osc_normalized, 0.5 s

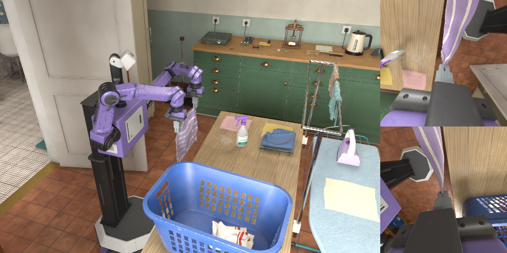R 406 -29 1108, 0 0 -100, 100 -1 0, 2. L 407 271 1108, 0 0 -100, -100 0 0, 2. Base. Camera 962 -1373 2032, -29 80 -53, 94 33 -1

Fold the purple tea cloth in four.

[-0.002, -0.002, -0.002, 0.000, 0.000, 0.000, 1.00, -0.001, -0.001, -0.002, 0.000, 0.000, 0.000, 1.00, 0.000, 0.000, 0.000]
